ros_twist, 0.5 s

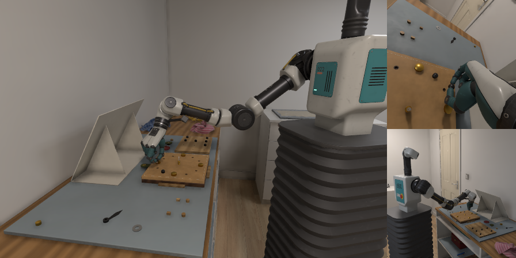R 635 -176 68, 0 0 -100, 64 77 0, 4, tips 18 33 106, 18 58 108, 7 45 62, -10 43 56, -22 41 51. Base. Camera 635 620 434, -18 -94 -28, -98 19 0

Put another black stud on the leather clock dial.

twist: {linear: {x: 0.001, y: -0.001, z: -0.014}, angular: {x: 0.00, y: 0.00, z: 0.00}}
gripper: {position: 0.000}
thumb: {thumb_x: 0.000, thumb_y: 0.000, thumb_z: 0.000}
index: {index_x: 0.000, index_y: 0.000, index_z: 0.000}
middle: {middle_x: 0.000, middle_y: 0.000, middle_z: 0.000}
ring: {ring_x: 0.000, ring_y: 0.000, ring_z: 0.000}
little: {little_x: 0.000, little_y: 0.000, little_z: 0.000}
cmd_vel: {linear: {x: 0.000, y: 0.000}, angular: {z: 0.000}}
